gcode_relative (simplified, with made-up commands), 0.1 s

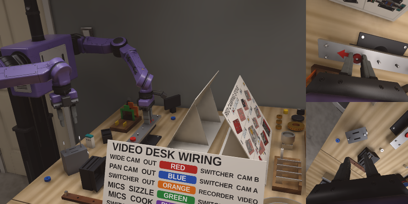R 431 -340 251, 0 0 -100, 63 78 0, 39. L 594 49 91, 0 0 -100, 5 -100 0, 24. Base. Camera 1196 -1230 755, -38 85 -37, 92 38 -8

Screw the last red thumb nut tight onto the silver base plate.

T2 G91 G1 X0.0 Y0.1 Z0.0 A-0.2 B-0.2 C-12.0 S0.0
